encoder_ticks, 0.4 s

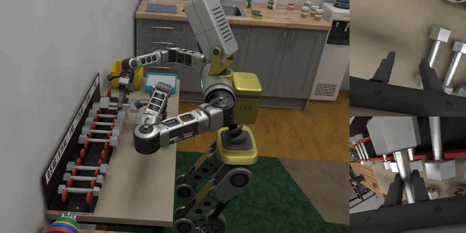R joints 75 50 -77 102 106 -55 47, 475 -85 128, 13 70 -71, 0 -71 -70, 19. L joints 82 34 -82 136 75 -100 102, 319 91 105, 22 2 -97, 5 -100 0, 46. Torso joints 373. Base. Camera 223 1333 942, 0 -86 -52, -100 -3 5
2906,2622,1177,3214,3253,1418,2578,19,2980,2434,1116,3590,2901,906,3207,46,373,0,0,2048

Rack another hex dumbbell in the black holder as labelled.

2887,2686,1228,3065,3371,1317,2364,0,2999,2267,1076,3495,2881,913,3261,46,373,0,0,2048
